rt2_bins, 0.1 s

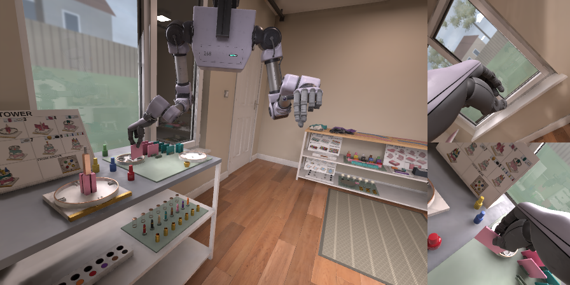R 208 -362 124, 0 0 -100, -16 -99 0, 0, tips 14 42 124, 21 55 126, 5 54 125, -12 42 57, -28 40 51. L 502 260 332, 56 -10 -82, -72 42 -55, 16, tips 15 -31 125, 22 -62 125, 5 -62 125, -11 -40 66, -27 -38 60. Base. Camera 1096 26 390, -97 -3 -24, -5 100 8

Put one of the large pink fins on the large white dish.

0 146 126 131 128 129 123 255 128 128 128 128 128 128 128 128 128 128 128 128 128 128 128 128 128 128 128 128 128 214 128 128 128 128 128 128 128 128 128 128 128 128 128 128 128 128 128 128
